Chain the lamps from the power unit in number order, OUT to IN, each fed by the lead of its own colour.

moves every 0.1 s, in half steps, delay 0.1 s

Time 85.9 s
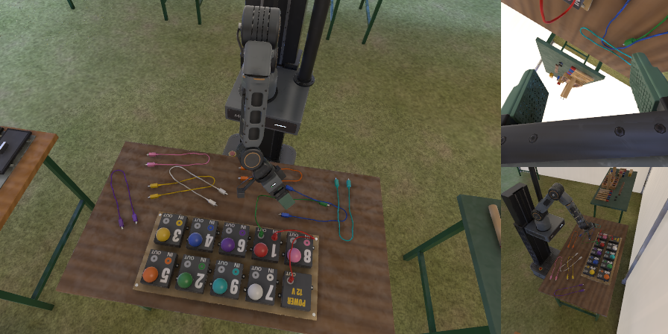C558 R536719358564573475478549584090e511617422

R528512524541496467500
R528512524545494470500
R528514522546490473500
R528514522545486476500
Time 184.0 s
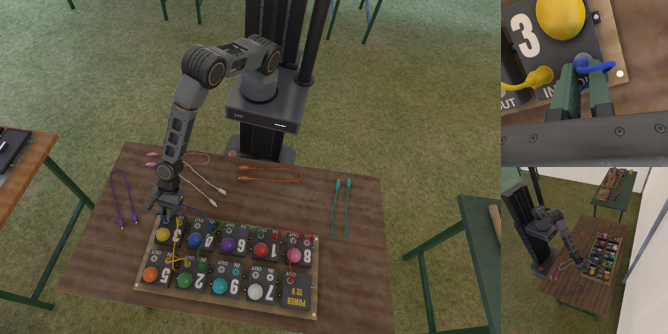C558 R434752353485586452404500529013e473642418

R502502502504500499510
R500500500
hold
R502500502
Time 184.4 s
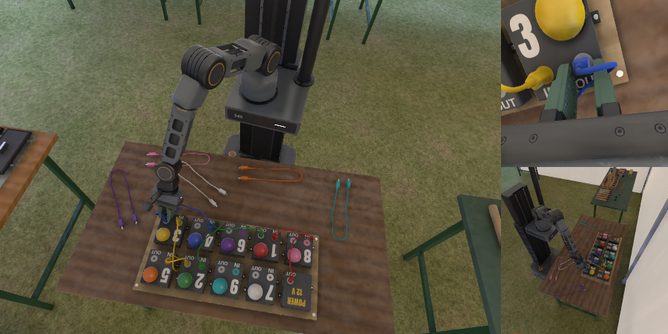C558 R434752353485587453404500530023e473642418

R501496504
R504476511
R508452522
R509422535500492498500
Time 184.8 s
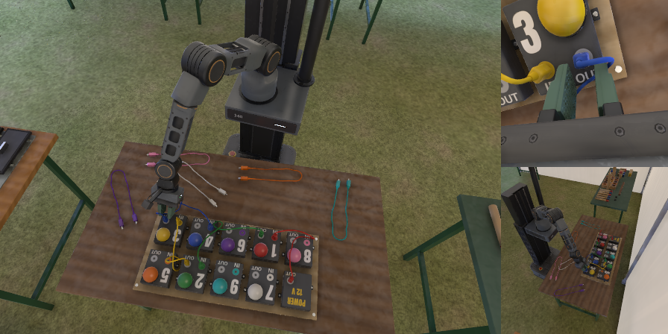C558 R435747356485587454404500530023e475637420

R512400543503484496533
R517390548509478498500
R531396551515474499500
R556426556525470499500
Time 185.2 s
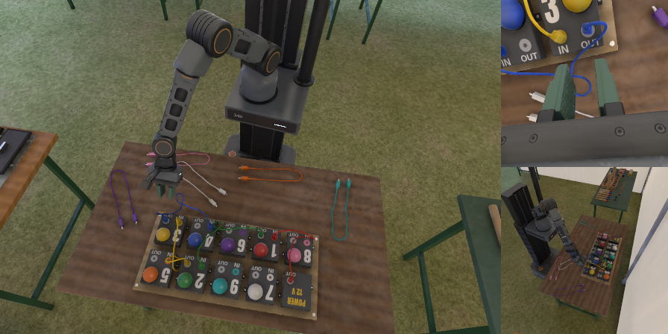C558 R439725365493590457401500515033e480619432

R580458561533468498500
R590482559539466500500
R591492553540464502500
R586496548542464506500
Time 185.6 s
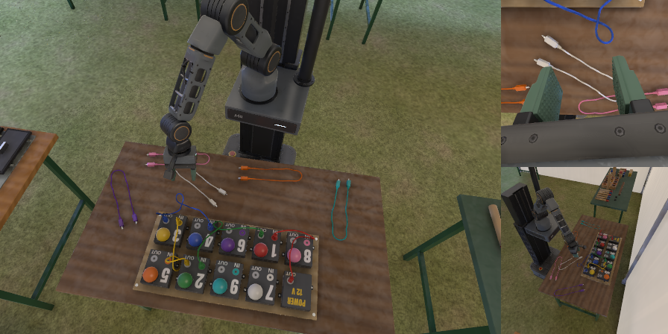C558 R457719377501598480400499490056e491611437

R581496545540464512500
R577496542538464516500
R572500539535464517500
R564506535535462519500
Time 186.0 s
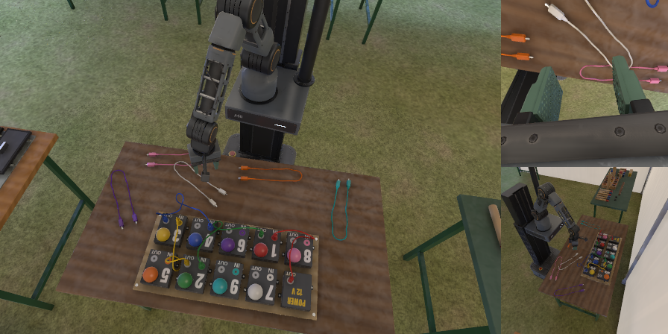C558 R473718386491599507407494464056e500608437

R559510530532462523500
R556516527530464524500
R552522525530464524500
R547528522528462524500
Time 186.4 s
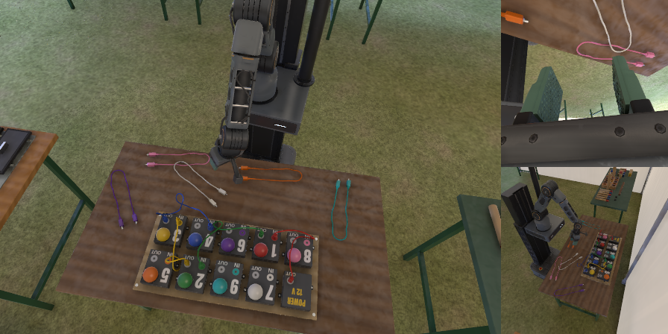C558 R485722392470592524422491438056e509609432

R543530519525462525500
R542530516525462527500
R540532514523460529500
R536534513519460528500
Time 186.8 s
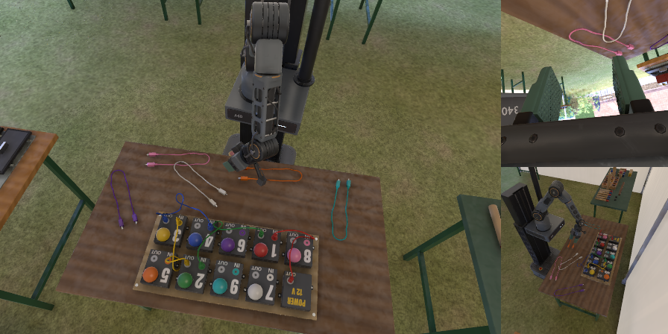C558 R494728396445579527445490417056e520615424

R534534513517460526500
R534534513517458526500
R535534511515456527500
R535534511513456527500
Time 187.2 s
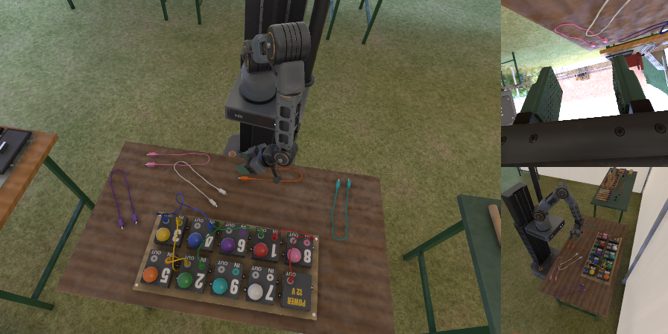C558 R502736398423562515475493403056e533624417

R535534511511458525500
R534534513511466518500
R530532512508474510500
R519520508505486503500
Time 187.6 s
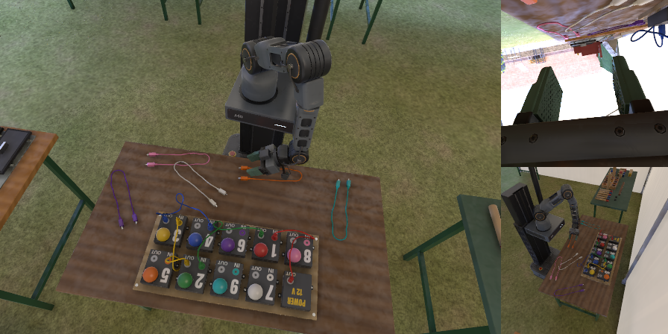C558 R509743401414550498502499400056e546634415

hold
hold
hold
R488522498500504500471
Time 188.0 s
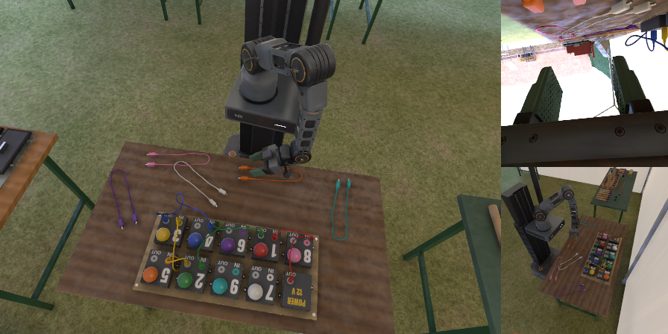C558 R510744401414550497504500400056e547635415

R476544495500506500500
R471554492500506500500
R475552495500506500500
R480548498
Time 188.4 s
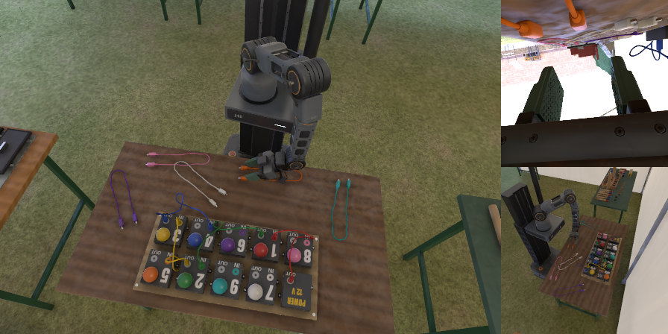C558 R505754400413550501499500400044e545645408

R488544500
R496534499
R500522500
hold
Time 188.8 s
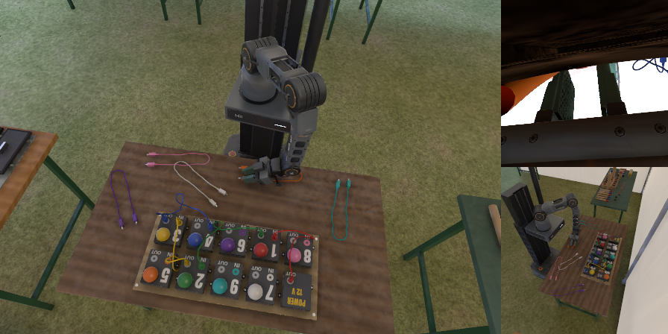C558 R503761400413550501499500400027e544652405

hold
R500500500500500500473
hold
hold
hold
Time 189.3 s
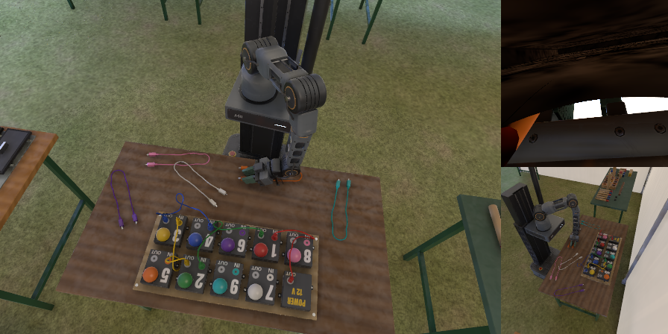C558 R503762400413550501499500400022e544652405

hold
hold
hold
hold
R498474500498500500500
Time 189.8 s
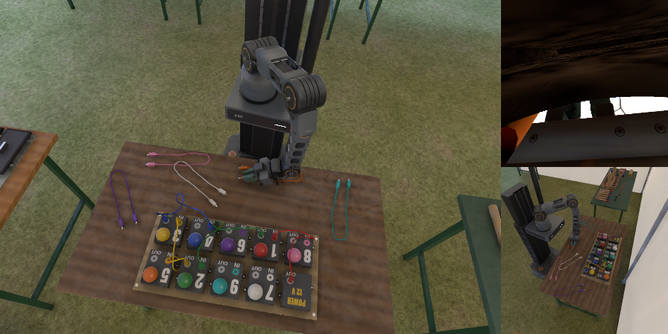C558 R503762400413550501499500400013e544652405

R498448500496502497500
R494428499496518487500
R489424496498534479500
R484426491499542473500
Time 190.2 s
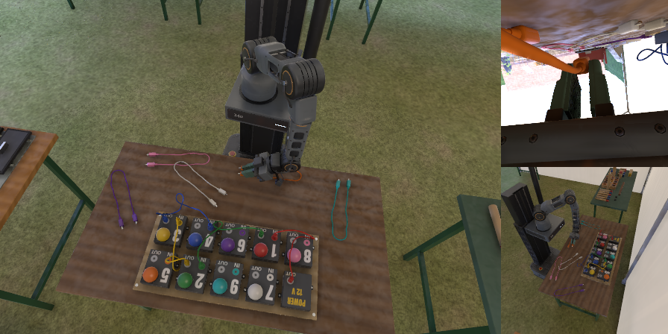C558 R502748399419557510487499401013e538636410

R482430490498542469500
R482432490495540466500
R480434490493538466500
R478436487489536465500
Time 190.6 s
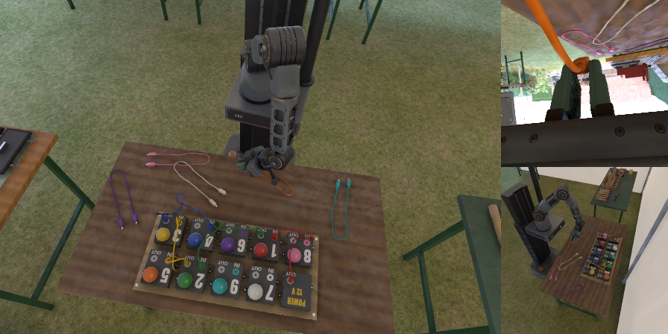C558 R498733397441575529458502409013e523620419

R477438483485534464500
R473442480481532464500
R468446475477530463500
R462452468475530464500
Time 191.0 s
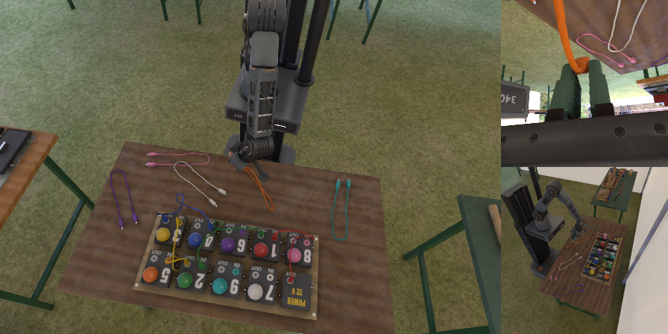C558 R492721393471592528439505421013e512609432

R457456461473528464500
R452462454468524465500
R445468448465522469500
R438474443463522472500
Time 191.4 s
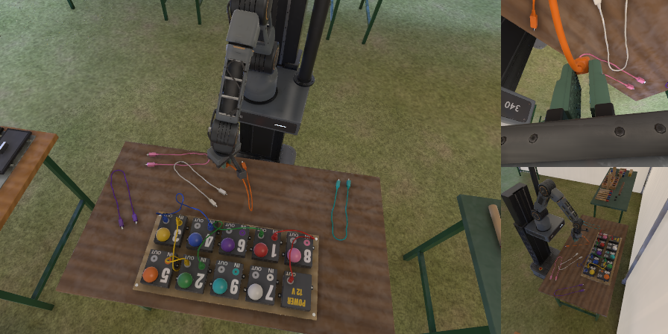C558 R482712384499600509426505433013e503606438

R433480436458518473500
R427486426456516475500
R424496422453514478500
R427520416454512485500
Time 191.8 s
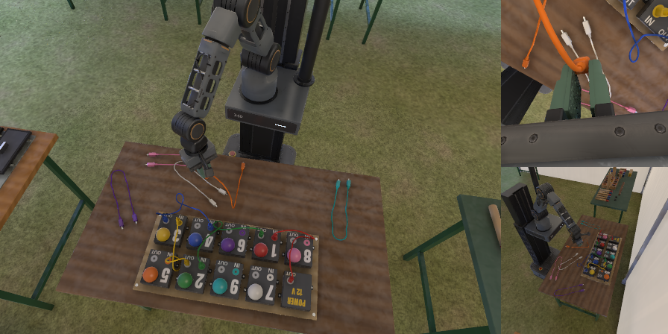C558 R466709369517596477419500442013e493610437

R435544416458510487500
R457576430467506489500
R482602447480504490500
R505616464496500491500
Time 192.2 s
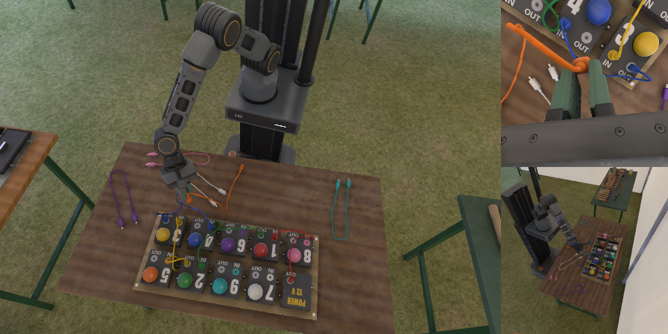C558 R456724354523586454416494447013e482623427

R515618476505496493500
R518600483507496493500
R515572489507496495500
R511538496
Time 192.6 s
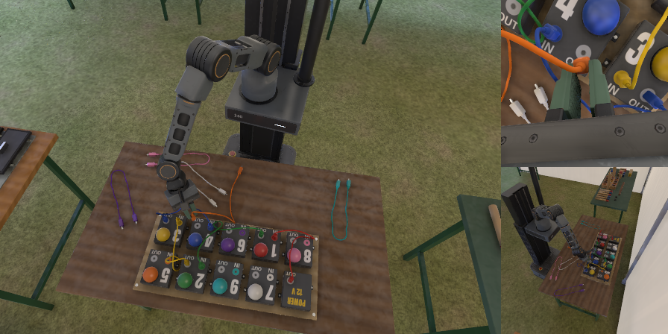C558 R458744350528586458417500445013e477638417

hold
hold
hold
R503512495
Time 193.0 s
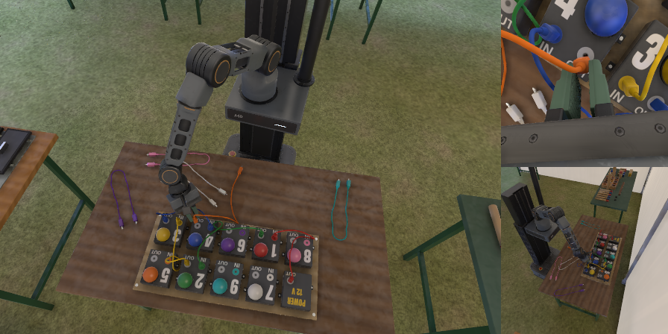C558 R459746350528587459417500444013e477639417

R506524489
R506524491
R504518499
R502514502
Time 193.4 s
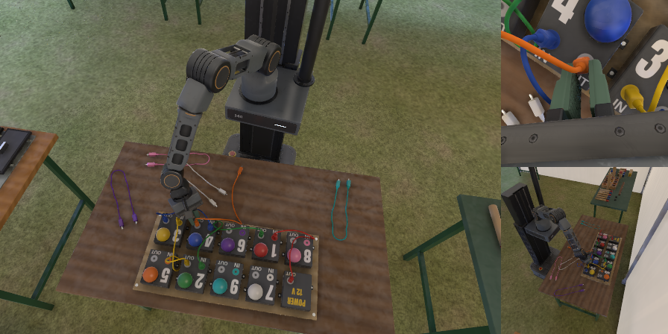C558 R460750348528587459417500444013e477643415

R502518502
R502524502
R504528503
hold
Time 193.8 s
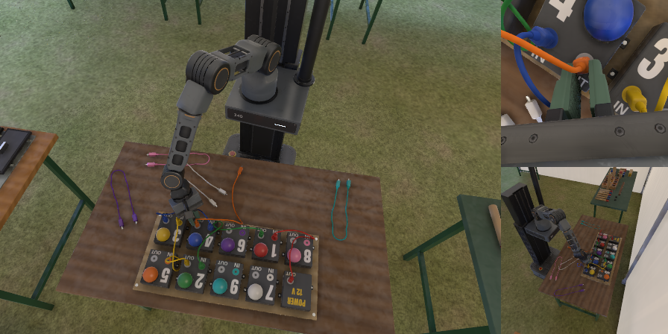C558 R460752348528586457417500444013e476644414

R504520503
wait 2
R502510502504500501504
R500502500504500501510
R500500500
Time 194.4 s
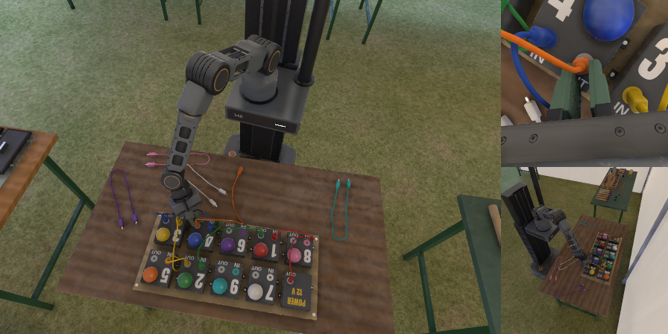C558 R460752348528586458417500444013e476644415

hold
hold
hold
hold
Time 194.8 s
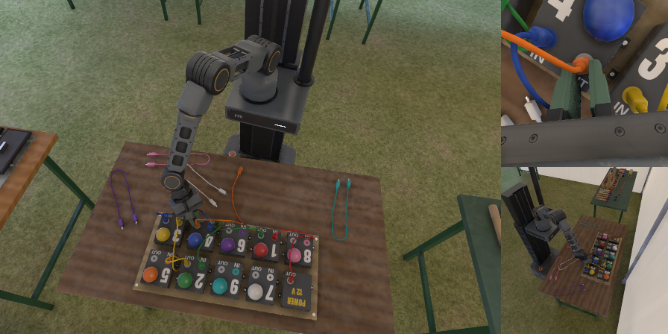C558 R460752348528587458417500444017e476644414

hold
hold
R500496502
R494476511500502500500
R485452522500506498500
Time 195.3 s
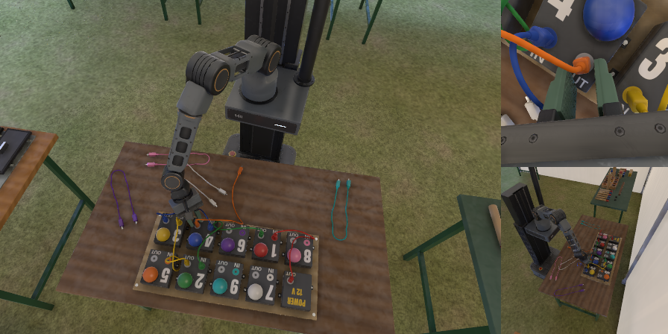C558 R460751349528587459417500444023e477642415

R482422531506516489500
R482400539516526479533
R487392546525530475500
R496400552532530474500
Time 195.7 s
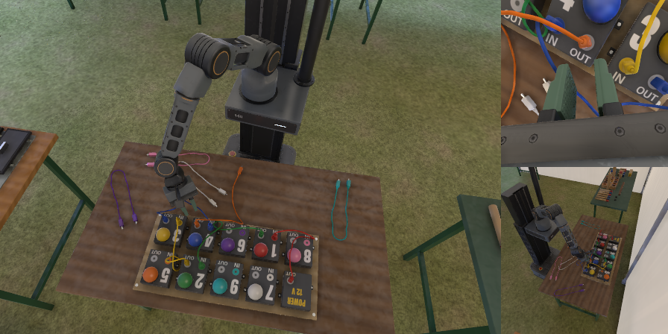C558 R456734356531587461411512457023e478629424

R517440558540526475500
R536482562544520474500
R549510561547516477500
R552518557551514482500
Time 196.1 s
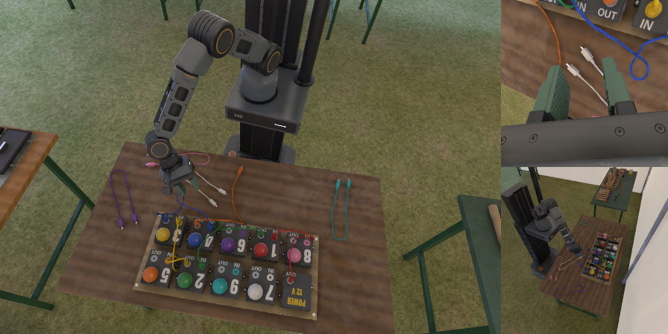C558 R461723368541589479409538481047e480623428

R553520553552512486500
R553518553553510488500
R551514553553508492500
R551514551553506498500
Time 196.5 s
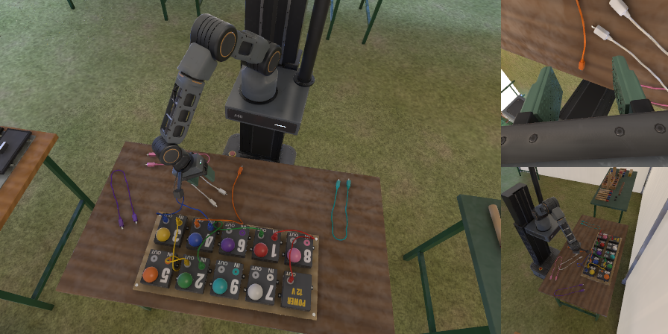C558 R472727380549586509413549505056e482625424

R547514548555504503500
R546516544554502507500
R543520541553500511500
R541522539551498512500
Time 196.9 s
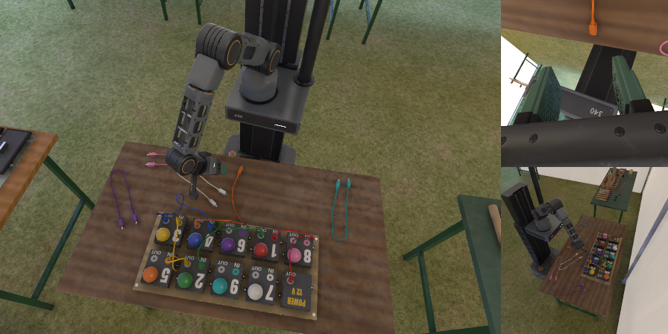C558 R482731390548578540412540526056e486629418

R540526536550496516500
R536530534549492520500
R535534529546490524500
R533536527542488525500
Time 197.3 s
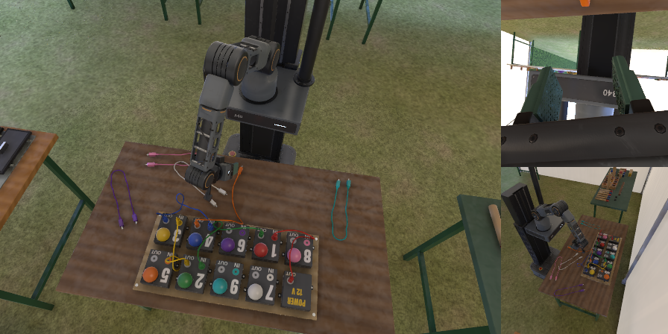C558 R490736397536564568407517533056e492639409

R529536526533490517500
R524534523523492507500
R513522515
R505506507502498500500
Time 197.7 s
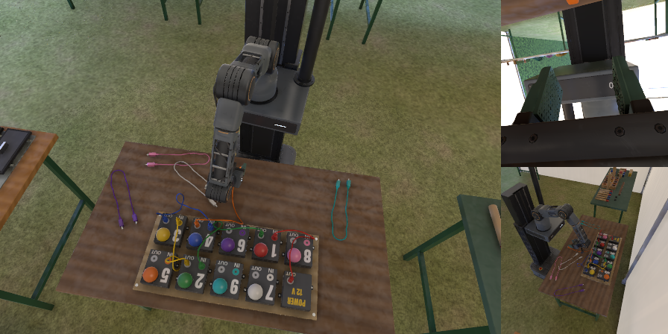C558 R496744403525550583404500528056e496647404

hold
hold
R504522509500502500471
R510544522500504500500
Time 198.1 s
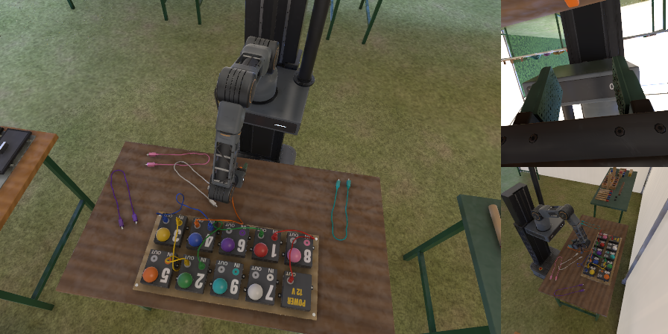C558 R496744403524550583404500528056e496648404

R513554529500504500500
R511550527500504500500
R508548520
R504544511
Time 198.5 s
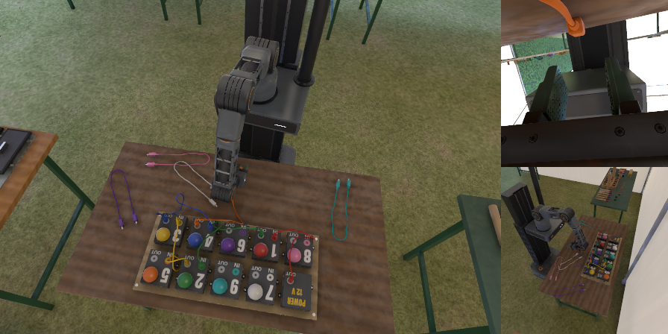C558 R498755409527550583405500531034e496655402

R501534504498500500500
R500520502
R500510500
hold
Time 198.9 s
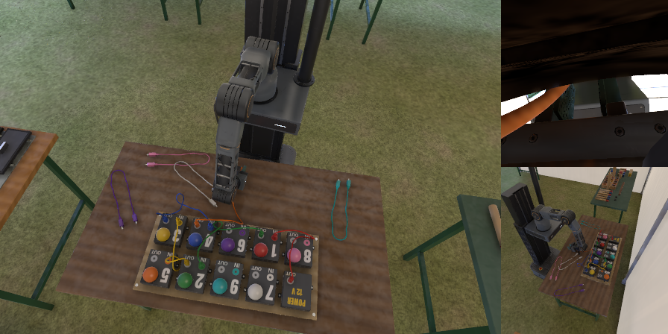C558 R499761410527550582405500531027e495659401

hold
R500498500500500500473
hold
R500500500
hold
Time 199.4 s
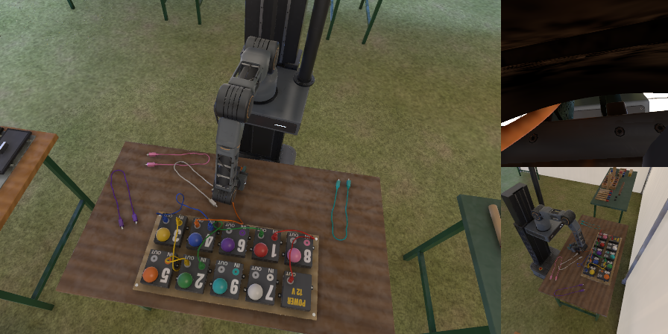C558 R499762410527550582405500531020e495659401

hold
hold
hold
hold
R500476500498500500500
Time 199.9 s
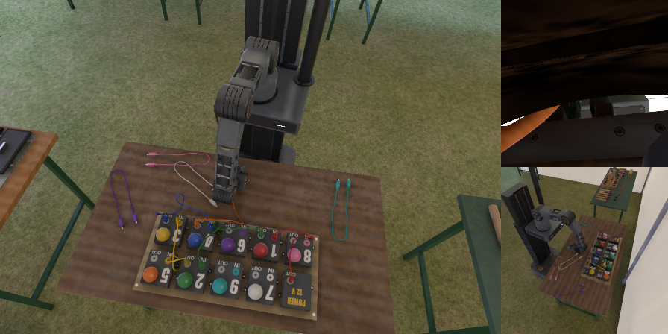C558 R499762410527550582405500531013e495659401

R498446498495500503500
R494416491487498514500
R490398480478496526500
R485390471469496533500
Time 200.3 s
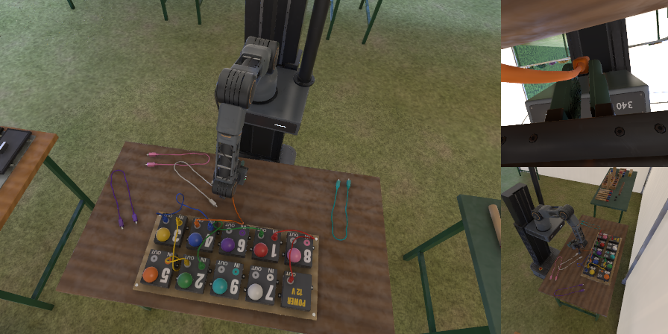C558 R498746407520560577405494530013e498640407

R480394465463498533500
R476400458461502533500
R474408454459504531500
R469422443457506530500
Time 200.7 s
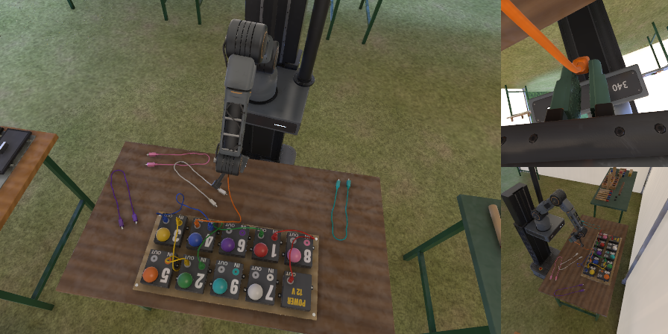C558 R493724399503583556408480535013e504617423

R461434431458510528500
R454444415458512528500
R447452406458514526500
R445462397458516524500
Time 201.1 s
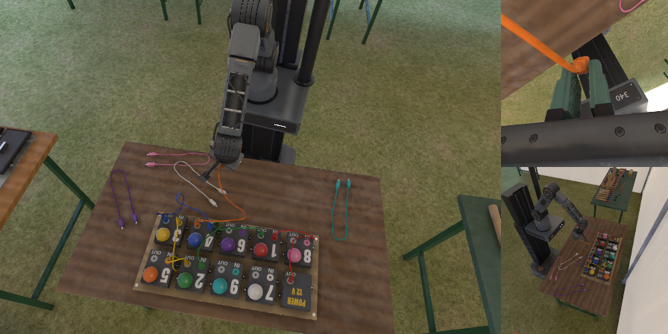C558 R483711382488595528417475549013e506610431

R440470390456516524500
R439478388459516522500
R437484387461516521500
R437494387462516517500
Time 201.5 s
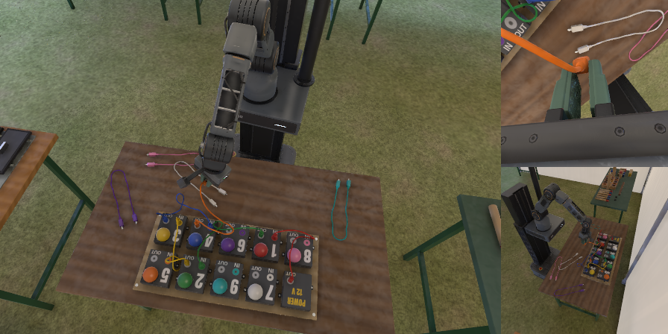C558 R471706358475597502428480566013e503614427

R437502385462514515500
R437510387462514515500
R438522392465514513500
R439542398469512510500
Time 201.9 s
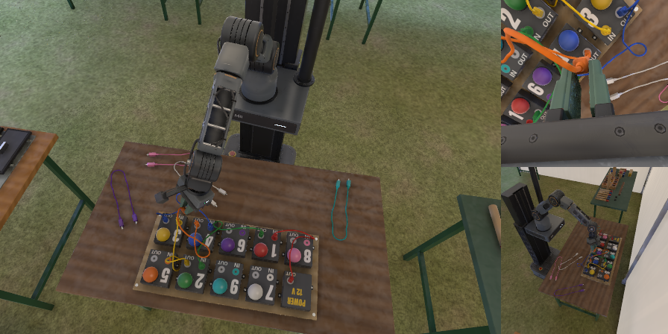C558 R457707335464591480437492577013e499624417

R443564409472512509500
R454588434481510504500
R467608459489506502500
R474620476498504500500
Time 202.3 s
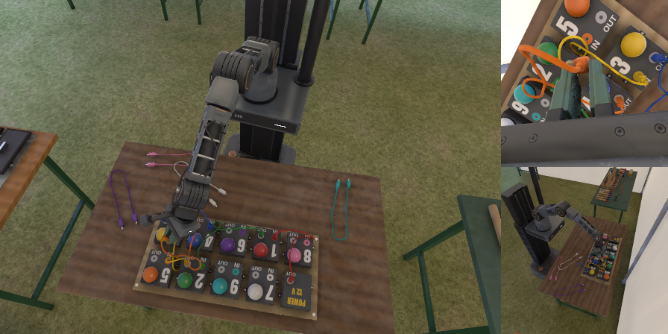C558 R447723320459586470443501582013e493643407

R481622484
R485602491502502500500
R491576496
R496540499
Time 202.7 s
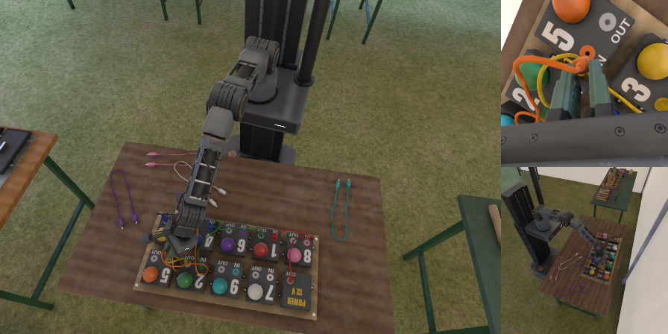C558 R444744317458586472445501583013e491662402

R500516500502500498500
hold
R500502502
hold
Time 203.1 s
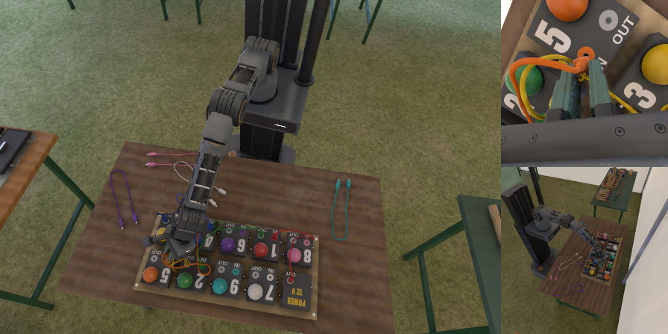C558 R444746317459587472445500583013e490664402

R498502500
R496512497498500502500
R493522496497500504500
R494524499
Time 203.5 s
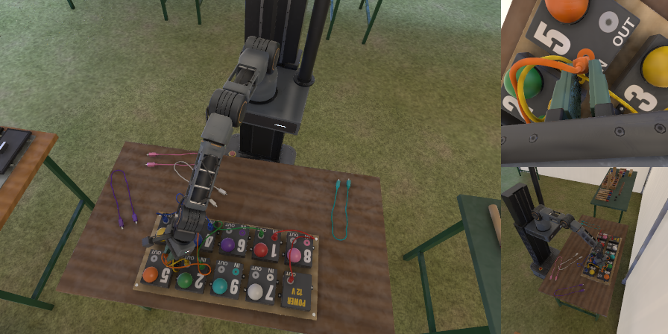C558 R443748317458586472445500583013e490666401

R496518499500500502500
R500514502
R502520502
R501526504
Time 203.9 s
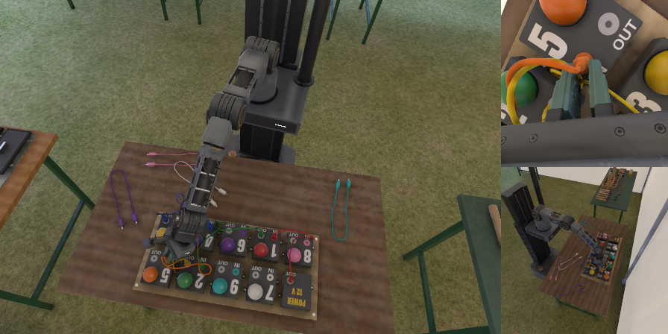C558 R442751317457585471444500583013e490668401

R501530506
R501528506
hold
hold
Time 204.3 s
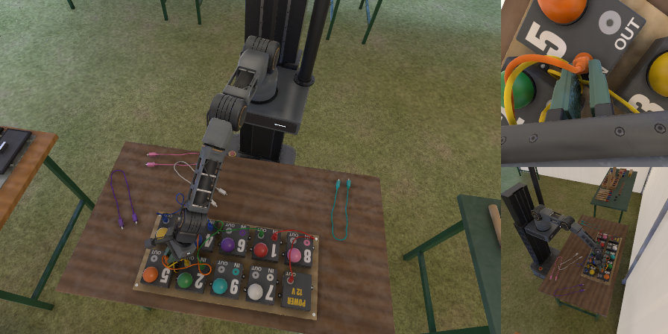C558 R442752317456585470444501583013e490669401

R502510502503500496504
R500502500503500496510
R500500500
hold
hold
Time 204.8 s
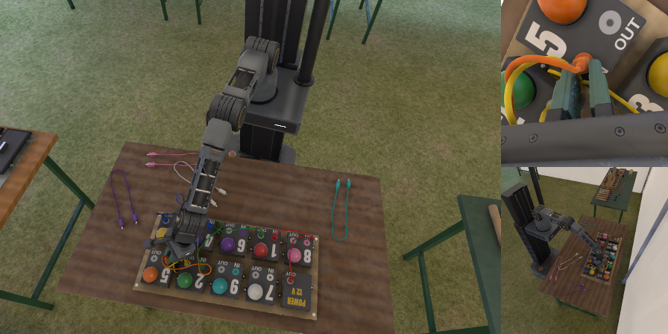C558 R442752317457586471444500583019e490669401

R502498502
R509482506502500500500
R518462512504500499500
R527434518506500499500
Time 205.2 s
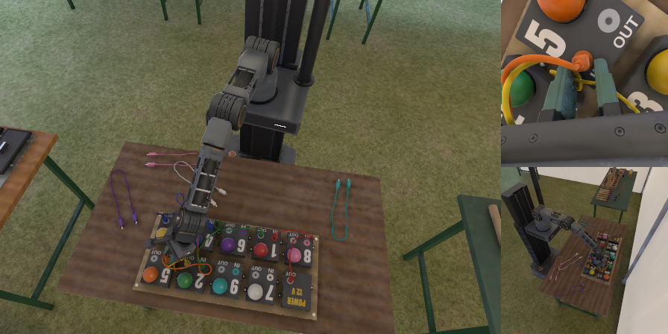C558 R444749318457586472444500583023e491664402

R532416523506498499500
R534404523
R530402522
R527402518498500500500
